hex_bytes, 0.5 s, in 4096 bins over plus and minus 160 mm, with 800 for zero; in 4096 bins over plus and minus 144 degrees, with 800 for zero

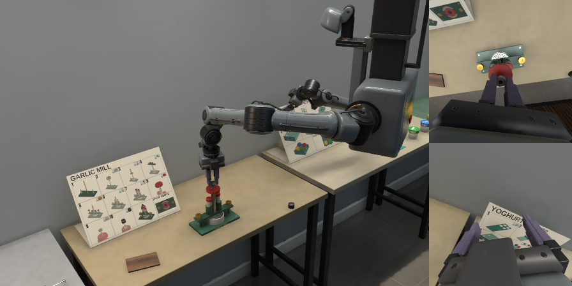R 344 779 2094, -41 58 70, 45 -54 71, 94. L -44 898 1532, -1 100 1, 96 0 27, 21. Base. Camera 1919, -2 43 90, 100 4 0

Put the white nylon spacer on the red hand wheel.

8008008008008008000007FC801876800800800FFF800800800
